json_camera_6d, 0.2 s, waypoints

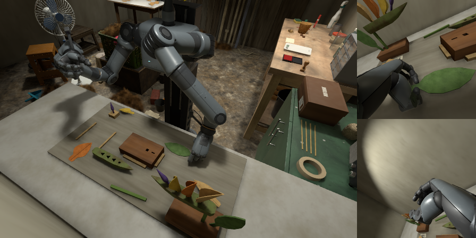R -331 -181 610, 90 28 -34, -44 64 -63, 24, tips 17 27 123, 25 67 125, 6 67 124, -13 40 67. L 61 168 796, -23 62 75, 22 -71 67, 2, tips 17 -31 107, 25 -56 109, 6 -44 65, -13 -41 58. Base. Camera 691, 4 -70 -71
{"right": {"position": [-0.331, -0.181, 0.610], "rotation": [-0.043, -0.715, -0.698, -0.444, 0.640, -0.627], "gripper": 0.024, "thumb": [0.017, 0.027, 0.123], "index": [0.025, 0.067, 0.125], "middle": [0.006, 0.067, 0.124], "ring": [-0.013, 0.040, 0.067]}, "left": {"position": [0.061, 0.168, 0.796], "rotation": [-0.947, -0.321, -0.025, 0.224, -0.712, 0.665], "gripper": 0.002, "thumb": [0.017, -0.031, 0.107], "index": [0.025, -0.056, 0.109], "middle": [0.006, -0.044, 0.065], "ring": [-0.013, -0.041, 0.058]}, "base": [0.000, 0.000, 0.000]}

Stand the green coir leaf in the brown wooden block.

{"right": {"position": [-0.330, -0.181, 0.610], "rotation": [-0.043, -0.715, -0.698, -0.444, 0.640, -0.627], "gripper": 0.024, "thumb": [0.017, 0.027, 0.123], "index": [0.025, 0.068, 0.125], "middle": [0.006, 0.068, 0.124], "ring": [-0.013, 0.040, 0.067]}, "left": {"position": [0.061, 0.169, 0.796], "rotation": [-0.947, -0.321, -0.025, 0.224, -0.712, 0.665], "gripper": 0.000, "thumb": [0.018, -0.039, 0.104], "index": [0.024, -0.048, 0.104], "middle": [0.006, -0.045, 0.064], "ring": [-0.013, -0.042, 0.057]}, "base": [0.000, 0.000, 0.000]}
